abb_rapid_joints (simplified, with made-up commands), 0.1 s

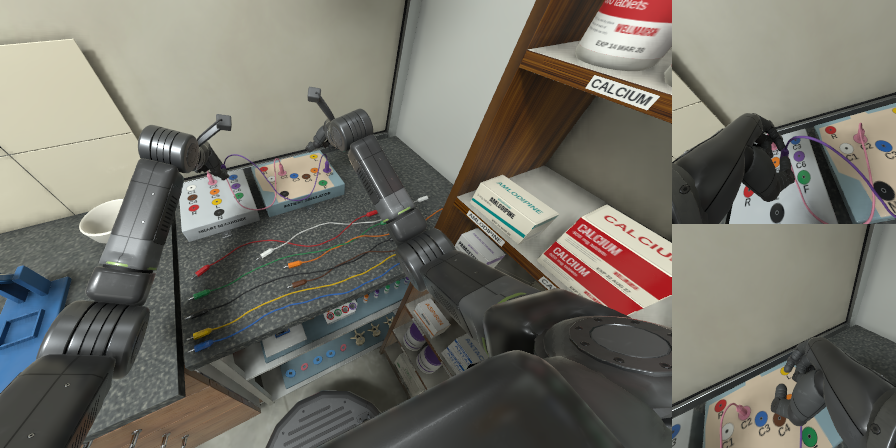R joints 48 14 -14 78 12 -66 69, 706 -210 142, 49 51 -71, 74 -67 3, 10, tips 18 29 107, 18 64 107, 6 43 74, -10 40 66, -21 39 59. L joints 58 3 -32 70 14 -72 49, 681 37 130, 20 -32 -93, -97 -21 -14, 2, tips 18 -35 106, 19 -58 107, 7 -45 64, -10 -42 56, -22 -42 51. Torso joints 347. Base. Camera 72 -30 537, 62 -25 -75, -37 -93 0
T_ROB_R: MoveAbsJ [47.8,13.7,-13.9,78.2,12.1,-65.6,68.6], v10, fine, tool0;
T_ROB_R: g_MoveTo 9.6;
T_ROB_R: Set_thumb [17.9,29.3,106.6];
T_ROB_R: Set_index [17.7,64.3,107.4];
T_ROB_R: Set_middle [5.8,43.3,74.1];
T_ROB_R: Set_ring [-9.7,40.5,66.2];
T_ROB_R: Set_little [-21.1,39.5,59.0];
T_ROB_L: MoveAbsJ [57.9,2.9,-31.6,69.5,13.7,-72.1,48.6], v10, fine, tool0;
T_ROB_L: g_MoveTo 2.0;
T_ROB_L: Set_thumb [17.5,-34.6,106.2];
T_ROB_L: Set_index [18.9,-58.5,107.4];
T_ROB_L: Set_middle [6.6,-44.9,63.6];
T_ROB_L: Set_ring [-10.4,-42.4,56.1];
T_ROB_L: Set_little [-21.9,-41.8,51.1];
Set_torso [347.2];
Set_base [0.0,0.0,0.0];

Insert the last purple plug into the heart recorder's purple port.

T_ROB_R: MoveAbsJ [47.5,14.7,-13.0,78.2,11.4,-67.1,69.1], v150, fine, tool0;
T_ROB_R: g_MoveTo 9.4;
T_ROB_R: Set_thumb [18.5,28.7,106.3];
T_ROB_R: Set_index [17.6,64.2,107.3];
T_ROB_R: Set_middle [5.7,43.4,74.3];
T_ROB_R: Set_ring [-9.8,40.4,65.5];
T_ROB_R: Set_little [-20.9,39.5,59.1];
T_ROB_L: MoveAbsJ [57.8,1.1,-27.7,64.1,15.0,-65.9,52.0], v300, fine, tool0;
T_ROB_L: g_MoveTo 0.0;
T_ROB_L: Set_thumb [18.3,-38.7,104.2];
T_ROB_L: Set_index [18.9,-54.5,105.4];
T_ROB_L: Set_middle [6.7,-44.3,63.3];
T_ROB_L: Set_ring [-10.6,-42.6,55.9];
T_ROB_L: Set_little [-21.2,-41.0,51.7];
Set_base [0.0,-0.1,0.0];
